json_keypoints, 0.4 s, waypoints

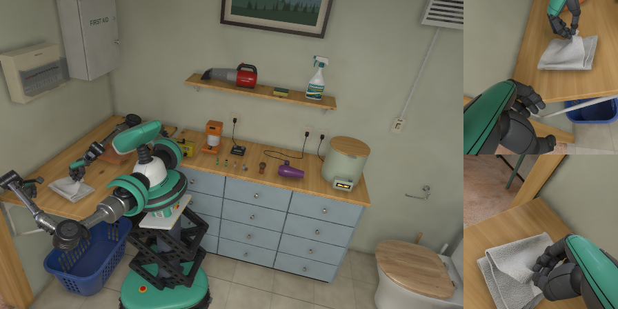R 459 81 948, 5 2 -100, 94 32 6, 0, tips 17 45 122, 21 58 125, 5 56 124, -13 53 122, -28 55 109. L 484 350 1004, 1 0 -100, -52 86 -1, 44, tips 15 -18 125, 21 -76 125, 4 -76 125, -12 -77 121, -28 -78 109. Base. Camera -606 1178 2011, 18 -83 -52, -96 -28 10
{"right": {"points": [453.2, 78.5, 1068.3, 450.0, 77.9, 947.9, 468.9, 84.4, 949.0], "thumb": [16.8, 44.9, 121.5], "index": [21.1, 58.2, 125.1], "middle": [4.6, 56.2, 123.6], "ring": [-12.6, 53.3, 121.9], "little": [-28.0, 54.6, 109.2]}, "left": {"points": [483.4, 350.1, 1124.5, 468.0, 377.3, 1004.3, 500.9, 322.7, 1004.6], "thumb": [15.5, -17.5, 124.5], "index": [21.0, -76.1, 125.2], "middle": [4.1, -76.2, 125.1], "ring": [-12.4, -76.6, 121.5], "little": [-27.8, -78.4, 109.2]}, "base": [0.0, 0.0, 0.000]}

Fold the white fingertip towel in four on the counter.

{"right": {"points": [433.3, 63.2, 1047.7, 437.1, 64.6, 927.4, 456.2, 70.1, 929.7], "thumb": [17.8, 57.4, 116.1], "index": [20.3, 46.2, 120.6], "middle": [4.6, 52.2, 122.6], "ring": [-12.6, 53.2, 121.9]}, "left": {"points": [483.4, 350.1, 1124.5, 468.1, 377.2, 1004.3, 500.8, 322.9, 1004.6], "thumb": [15.4, -17.6, 124.5], "index": [21.0, -75.9, 125.2], "middle": [4.2, -76.3, 125.0], "ring": [-12.4, -76.7, 121.5], "little": [-27.8, -78.5, 109.2]}}
